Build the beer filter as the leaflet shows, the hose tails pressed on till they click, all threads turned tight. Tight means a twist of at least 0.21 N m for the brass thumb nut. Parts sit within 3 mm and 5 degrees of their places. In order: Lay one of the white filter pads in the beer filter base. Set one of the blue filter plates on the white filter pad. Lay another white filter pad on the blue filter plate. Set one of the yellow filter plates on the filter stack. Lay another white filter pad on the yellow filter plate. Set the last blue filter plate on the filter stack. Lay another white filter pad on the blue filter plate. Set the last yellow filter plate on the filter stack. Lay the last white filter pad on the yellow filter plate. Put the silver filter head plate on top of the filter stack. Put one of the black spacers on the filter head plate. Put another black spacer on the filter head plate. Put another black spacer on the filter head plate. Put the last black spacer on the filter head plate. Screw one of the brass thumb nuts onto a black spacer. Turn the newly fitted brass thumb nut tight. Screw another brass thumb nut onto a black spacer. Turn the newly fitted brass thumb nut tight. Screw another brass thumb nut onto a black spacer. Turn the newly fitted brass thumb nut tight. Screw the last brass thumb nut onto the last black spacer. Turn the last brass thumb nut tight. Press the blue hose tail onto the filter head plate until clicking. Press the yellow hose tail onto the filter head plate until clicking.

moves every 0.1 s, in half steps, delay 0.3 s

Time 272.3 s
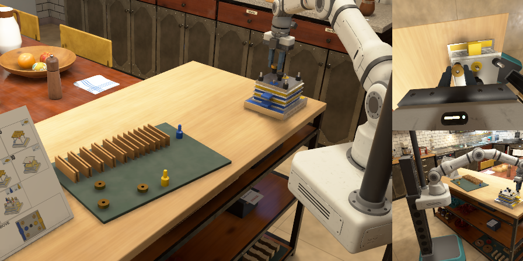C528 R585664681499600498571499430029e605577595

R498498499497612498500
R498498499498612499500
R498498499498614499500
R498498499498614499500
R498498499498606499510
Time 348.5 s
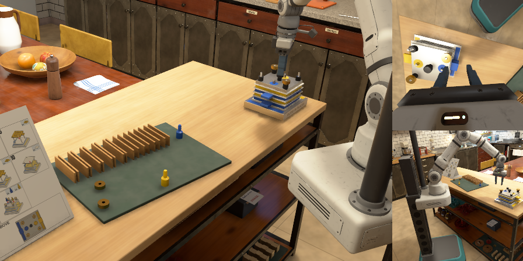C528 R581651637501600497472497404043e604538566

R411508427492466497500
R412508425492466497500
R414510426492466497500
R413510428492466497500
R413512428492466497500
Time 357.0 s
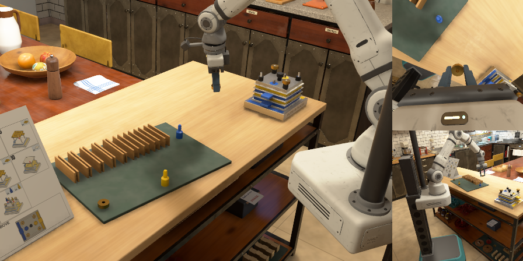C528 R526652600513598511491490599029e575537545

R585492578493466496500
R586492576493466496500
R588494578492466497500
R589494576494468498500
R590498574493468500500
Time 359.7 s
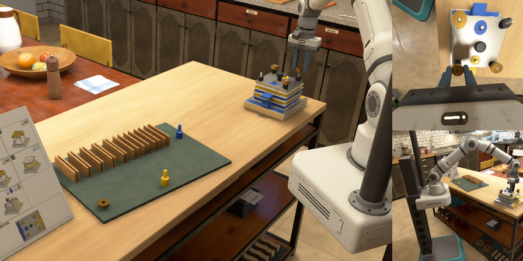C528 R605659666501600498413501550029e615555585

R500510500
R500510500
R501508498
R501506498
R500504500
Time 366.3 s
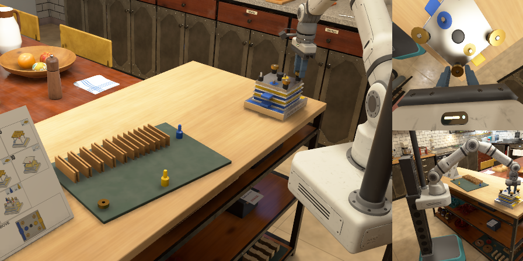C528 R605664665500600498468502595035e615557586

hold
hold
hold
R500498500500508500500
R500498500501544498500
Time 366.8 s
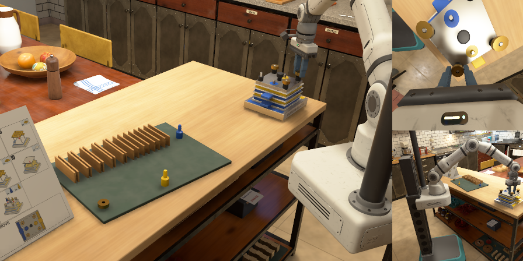C528 R605664665500600498462502592029e615557586

R500498500501584498500
R500498500501608498500
R500498500500612500500
R500498500501612498500
R500498500501612498500
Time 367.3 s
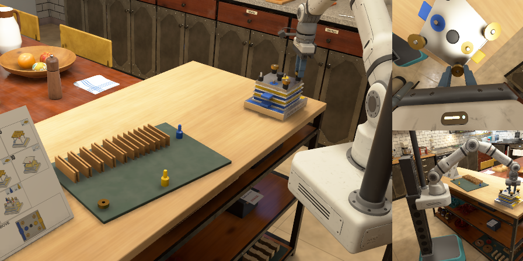C528 R605664665500600498499502600029e615557586

R500498500501614498500
R500498500501614498500
R500498500501614498500
R500498500501612498500
R500498500501612498500
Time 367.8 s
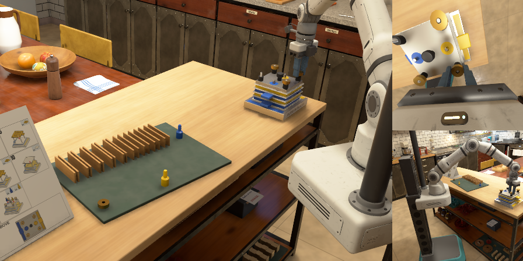C528 R605664665500600498577501564029e615557586

R500498500501614498500
R500498500501614498500
R500498500499612497500
R500498500499612497500
R500498500499614497500
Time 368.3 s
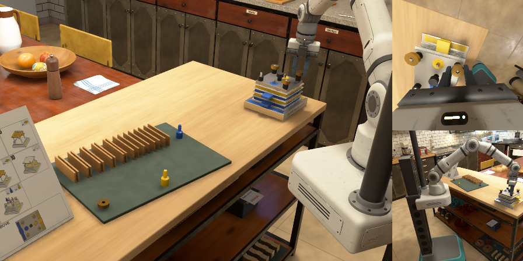C528 R605664665500600498596500472029e615557586

R500498500499614497500
R500498500499612497500
R500498500499612497500
R500498500501614498500
R500498500501614498500
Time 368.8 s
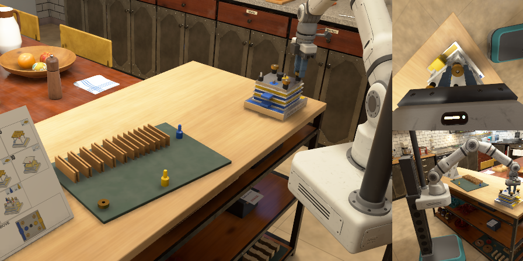C528 R605664665500600499520499402029e615557586

R500498500500614500500
R500498500501612498500
R500498500501606498510
R500498500501570498506
hold
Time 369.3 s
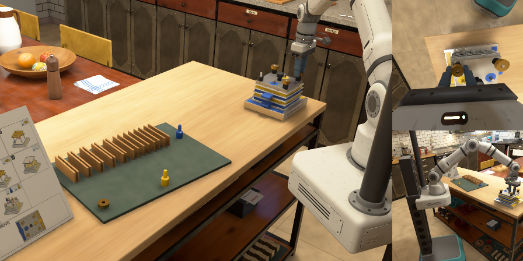C528 R605664665500600498437499422029e615557586

hold
R501500498500500500500
R501500498
hold
hold
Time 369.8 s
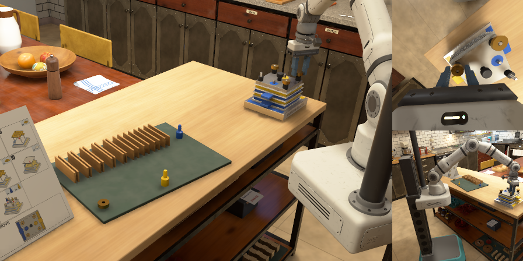C528 R605664665501600499407500462035e615557586

R500500500500484500500
R500502500500464500500
R500502500500430500500
R500500500500402500500
R500498500499386502500
R500498500499382502500
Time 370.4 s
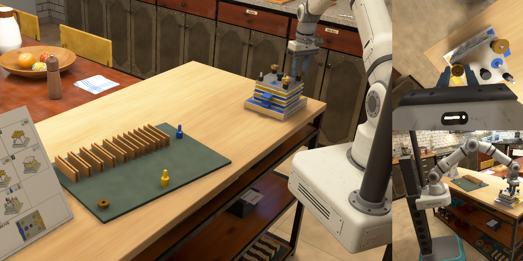C528 R605664665500600498412500452035e615557586

R501500498499382502500
R501500498500382500500
R500500500500380500500
R500500500499380502500
R500500500499382502500
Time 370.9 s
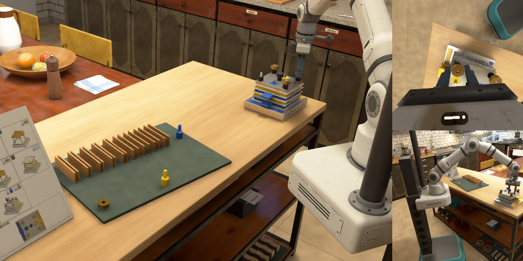C528 R605664665500600498477499403035e615557586

R500498500499382502500
R500498500500382500500
R500500500500382500500
R501500498500382500500
R501500498499380502500
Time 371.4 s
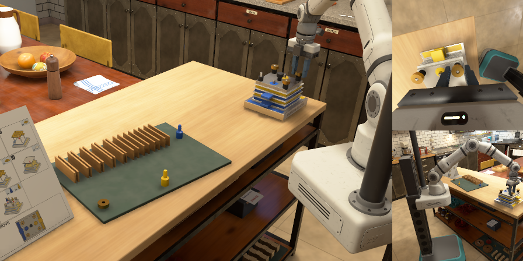C528 R605664665500600498571499430035e615557586

R500498500499380502500
R500500500500382500500
R500500500500382500500
R500500500500382500500
R500498500499382502500
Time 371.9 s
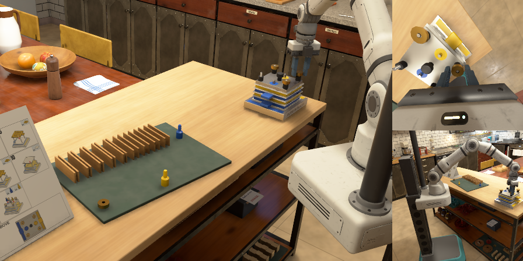C528 R605664665500600498597500525035e615557586

R500500500499382502500
R501498498500382500500
R500500500500380500500
R500498500500380500500
R500500500499382502500
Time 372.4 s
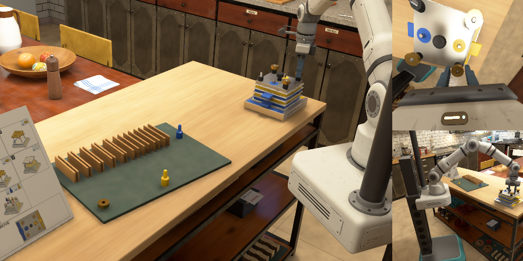C528 R605664665500600498518502598035e615557586

R500500500499382502500
R501500498500388500500
R500500500500426500500
hold
hold
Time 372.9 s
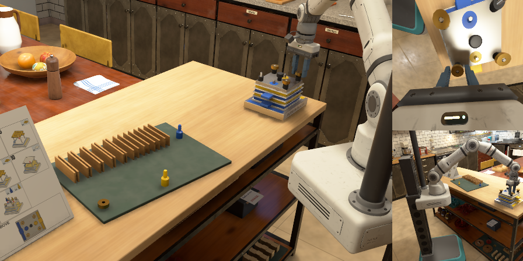C528 R605664665500600498425502566035e615557586

R501498498500500500465
R501498498
hold
hold
hold
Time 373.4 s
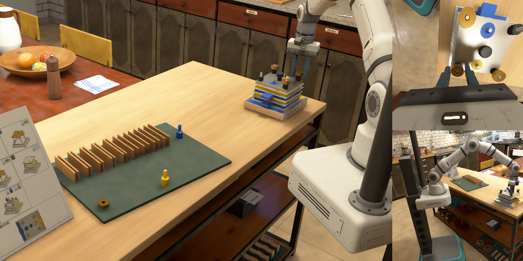C528 R605664665501600498408501538035e615557586

hold
R500500500500508500500
R500500500500544500500
R500500500500584500500
R500500500501608498500
R500500500501612498500
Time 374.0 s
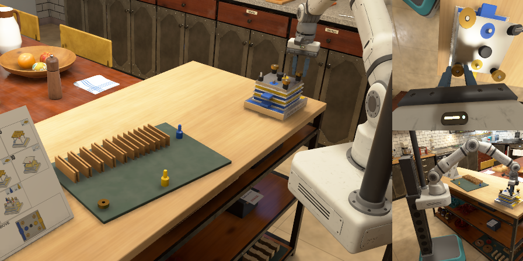C528 R605664665501600498408501540029e615557586

R500500500501614498500
R500500500501614498500
R500500500501612498500
R500500500501612498500
R500500500501614498500
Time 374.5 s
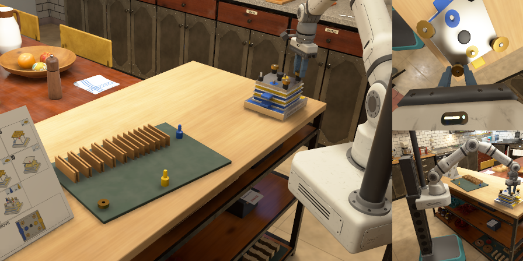C528 R605664665500600498470502595029e615557586

R500500500501614498500
R500500500501612498500
R500500500501612498500
R500500500501614498500
R500500500501614498500
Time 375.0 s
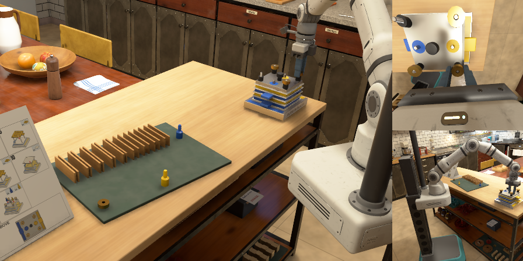C528 R605664665500600498563501578029e615557586

R500500500501614498500
R500500500501612498500
R500500500501612498500
R500500500499612497500
R500500500499614497500
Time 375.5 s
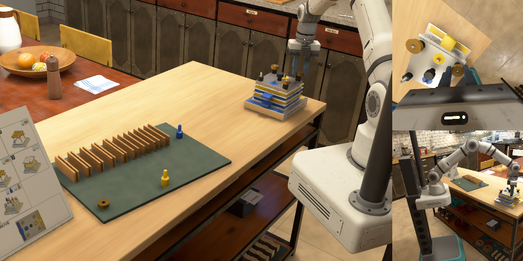C528 R605664665500600498600500491029e615557586

R500500500499614497500
R500500500499614497500
R500500500499612497500
R500498500499612497500
R500498500501614498500
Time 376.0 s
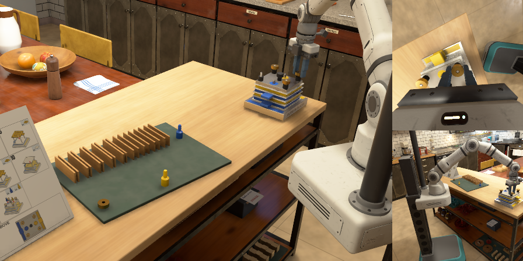C528 R605664665500600499548499412029e615557586

R500498500500614500500
R500498500500614500500
R500498500501612498500
R500498500501606498510
R500498500501570498506
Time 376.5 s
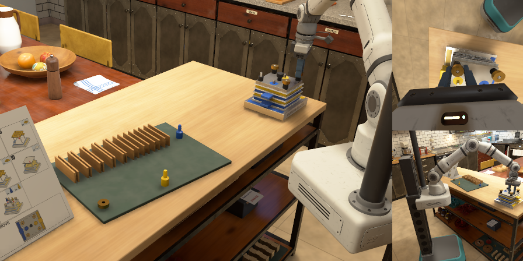C528 R605664665500600498454499411029e615557586

hold
hold
R501500498500500500500
hold
R500500500
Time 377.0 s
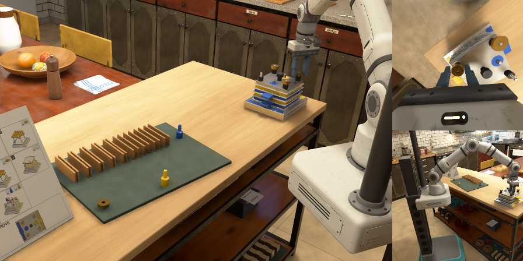C528 R605664665500600498407500462035e615557586

hold
hold
hold
R501500498500484500500
R501502498500464500500
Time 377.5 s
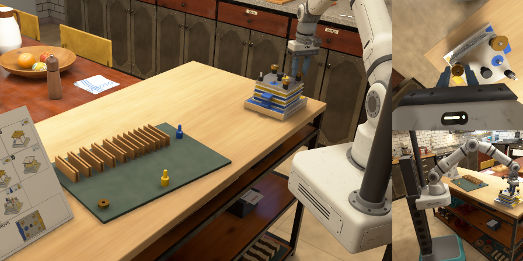C528 R605664665500600498407500462035e615557586

R500502500500430500500
R500500500500402500500
R500500500499386502500
R500498500499382502500
R500500500499382502500
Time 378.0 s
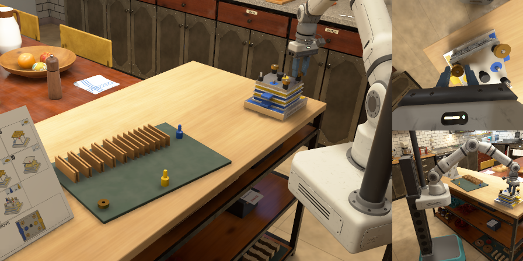C528 R605664665501600499419500441035e615557586

R500500500500382500500
R501500498500380500500
R500498500500380500500
R500498500499382502500
R500500500499382502500
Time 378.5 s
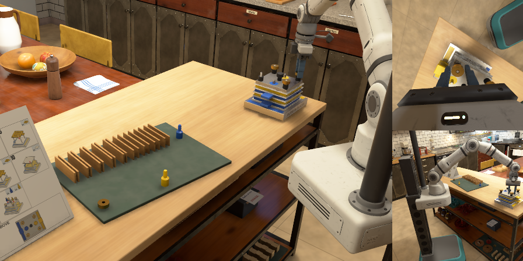C528 R605664665500600498507498400035e615557586

R501500498499382502500
R501500498500382500500
R500498500500382500500
R500500500500380500500
R500500500499380502500
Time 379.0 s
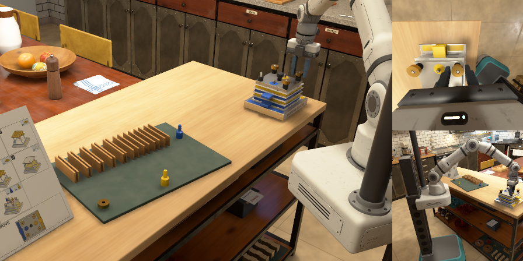C528 R605664665500600498589499455035e615557586

R500500500499382502500
R500498500500382500500
R500500500500382500500
R500500500500382500500
R500500500500382500500
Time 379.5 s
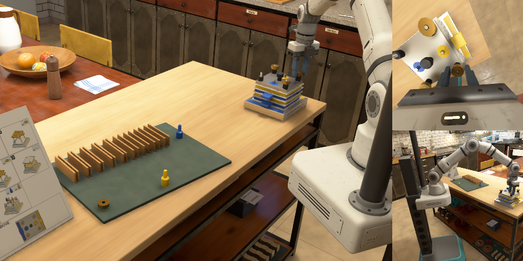C528 R605664665500600498584501553035e615557586

R500498500500380500500
R501498498499380502500
R501500498499382502500
R500500500500382500500
R500500500500382500500
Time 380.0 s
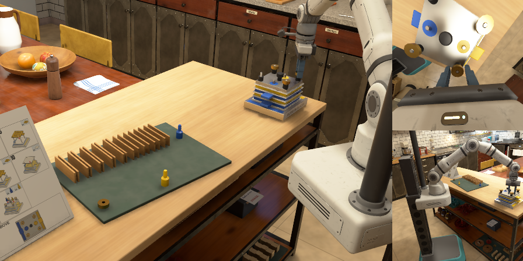C528 R605664665501600499498501600035e615557586

R500498500500388500500
R500500500499428502500
R500500500500470500500
hold
R501498498500500500465
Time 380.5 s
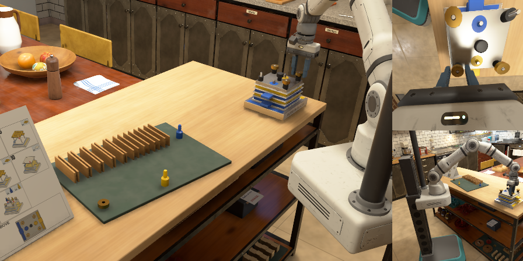C528 R605664665501600498414501551035e615557586

hold
hold
R500500500
R500500500500508500500
R500500500500544500500
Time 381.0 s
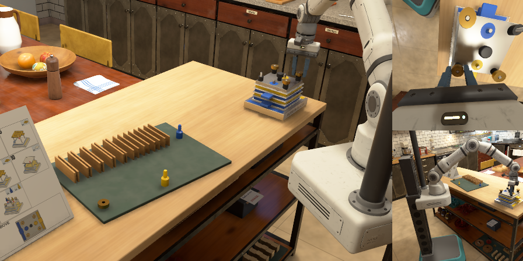C528 R605664665501600498408501539030e615557586

R500500500500584500500
R500500500501608498500
R500500500501612498500
R500500500501612498500
R500500500501612498500
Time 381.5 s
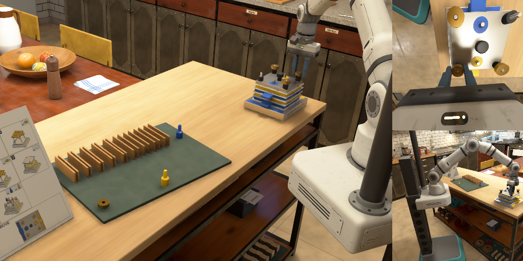C528 R605664665500600498422501563029e615557586

R500500500501614498500
R500500500501614498500
R500500500500612500500
R500500500500612500500
R500500500501614498500
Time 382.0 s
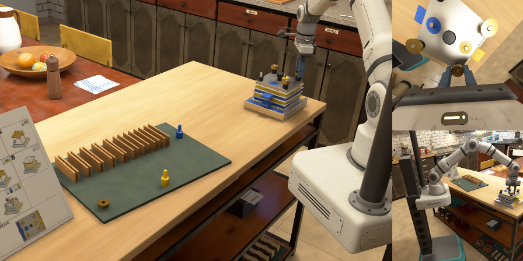C528 R605664665501600498509502600029e615557586

R500500500501614498500
R500500500501612498500
R500500500501612498500
R500500500501614498500
R500498500501614498500
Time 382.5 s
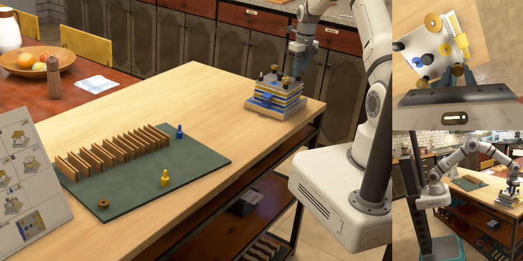C528 R605664665500600498588501548029e615557586

R500498500501614498500
R500498500499612497500
R500498500499612497500
R500498500499612497500
R500498500499614497500
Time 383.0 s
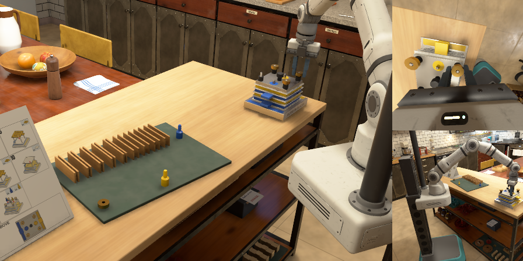C528 R605664665500600498589500454029e615557586

R500498500499614497500
R500498500501614498500
R500498500501612498500
R500498500501612498500
R500498500501614498500
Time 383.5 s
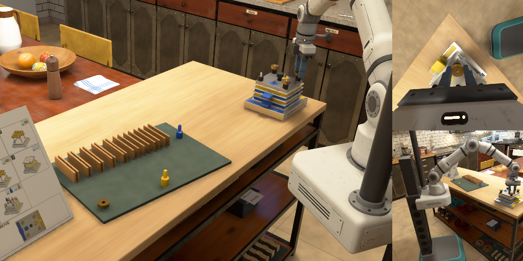C528 R605664665500600498511498401029e615557586

R500498500501614498500
R500498500501606498510
R500498500501570498506
hold
hold
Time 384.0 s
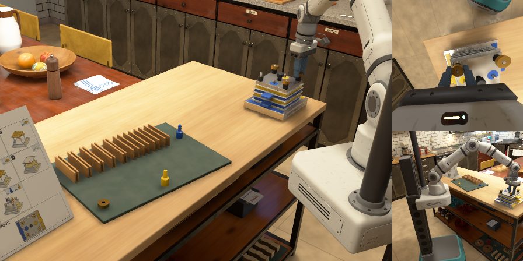C528 R605664665500600498423499436029e615557586

R501500498500500500500
hold
hold
R500500500
hold
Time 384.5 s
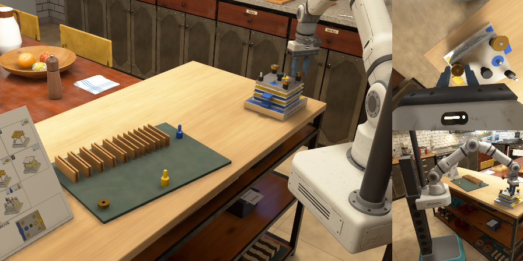C528 R605664665501600498407500462035e615557586

hold
R500500500500484500500
R500502500500464500500
R500502500500430500500
R500500500499402502500
R500498500499386502500
R501498498499382502500
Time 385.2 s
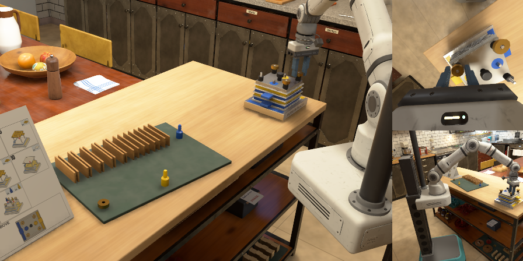C528 R605664665501600498412500452035e615557586

R501500498500380500500
R500500500500380500500
R500500500499382502500
R500500500499382502500
R500500500499382502500
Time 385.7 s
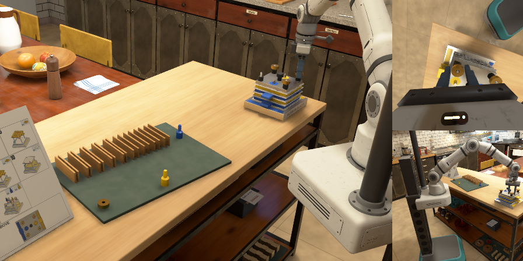C528 R605664665501600498487498401035e615557586

R500498500500382500500
R500498500500382500500
R501498498499380502500
R501500498499380502500
R500500500499382502500
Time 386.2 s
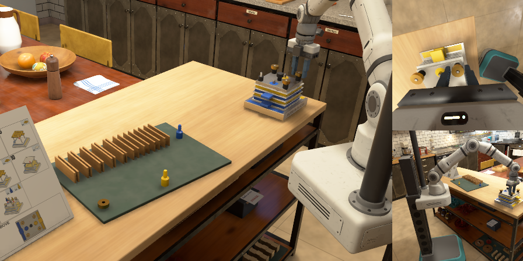C528 R605664665501600498578499438035e615557586

R500500500500382500500
R500500500500382500500
R500500500500382500500
R500500500499382502500
R500500500499382502500
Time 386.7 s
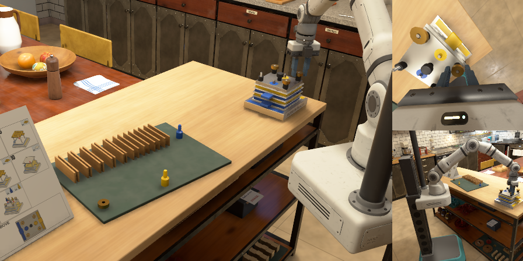C528 R605664665500600498594500535035e615557586

R501498498500382500500
R500498500500380500500
R498498499500380500500
R500500500499382502500
R500500500499382502500
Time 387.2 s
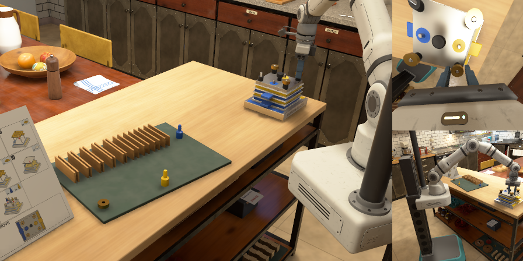C528 R605665665500600498529502596035e615557586

R501500498499382502500
R500500500500388500500
R500498500500426500500
hold
hold
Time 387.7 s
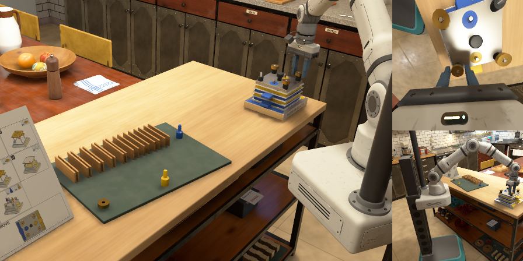C528 R605664665500600498425502566035e615558586

R500500500500500500465
hold
hold
hold
hold
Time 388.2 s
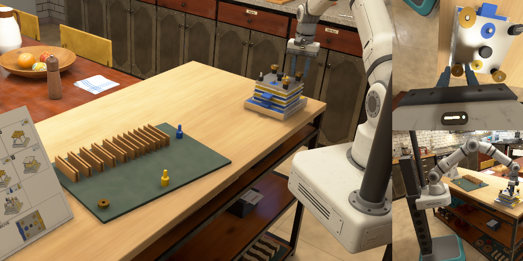C528 R605664665501600498408501538035e615557586

hold
R500500500502508501500
R500500500502544501500
R500500500500584500500
R500500500500608500500
R500500500501612498500
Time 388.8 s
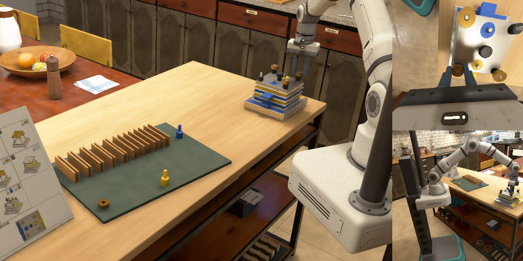C528 R605664665501600498408501540029e615557586

R500500500501614498500
R500500500501614498500
R500500500500614500500
R500500500501612498500
R500500500501612498500
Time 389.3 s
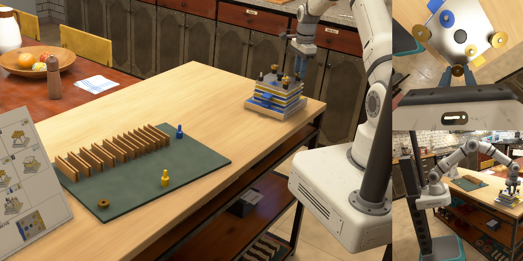C528 R605664665500600498480502598029e615557586

R500500500501614498500
R500500500500614500500
R500498500501614498500
R500498500501612498500
R500498500501612498500
